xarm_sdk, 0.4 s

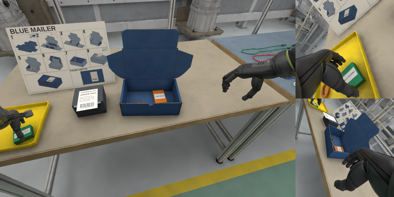R 448 -267 187, 4 4 -100, 64 77 5, 43, tips 13 11 104, 18 67 105, 3 67 105, -10 68 102, -23 70 92. L 411 459 39, -7 9 -99, -81 -58 0, 73, tips 13 3 105, 18 -82 105, 4 -82 105, -10 -82 102, -23 -83 89. Base. Head 0 45. Camera 134 0 474, 71 0 -71, 0 -100 0
right.set_servo_cartesian([448.0, -267.2, 186.8, 176.9, 0.1, 140.4])
right.set_gripper_position(458)
right.move_thumb(12.7, 11.4, 104.3)
right.move_index(17.6, 67.3, 105.4)
right.move_middle(3.2, 67.5, 105.1)
right.move_ring(-10.3, 67.8, 102.1)
right.move_little(-22.9, 69.8, 91.9)
left.set_servo_cartesian([411.5, 459.2, 38.6, 179.8, 6.8, -54.3])
left.set_gripper_position(768)
left.move_thumb(12.9, 3.5, 104.7)
left.move_index(17.7, -82.1, 105.4)
left.move_middle(3.6, -81.8, 105.3)
left.move_ring(-10.3, -82.0, 102.2)
left.move_little(-23.1, -82.7, 88.5)
base.move(0.0, 0.0, 0.0)
head.move(0.1, 44.8)

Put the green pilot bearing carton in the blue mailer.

right.set_servo_cartesian([447.9, -267.4, 186.8, 176.9, 0.1, 140.4])
right.set_gripper_position(460)
right.move_thumb(12.8, 11.7, 104.5)
right.move_index(17.5, 68.1, 105.4)
right.move_middle(3.3, 67.3, 105.0)
right.move_ring(-10.3, 68.0, 101.6)
left.set_servo_cartesian([410.3, 458.9, 15.8, 179.8, 6.8, -54.0])
left.move_thumb(13.0, 3.1, 104.7)
left.move_index(17.7, -82.5, 105.4)
left.move_middle(3.6, -81.3, 105.4)
left.move_ring(-10.3, -82.1, 102.1)
left.move_little(-23.0, -82.9, 88.8)
base.move(-0.1, 0.2, 0.0)
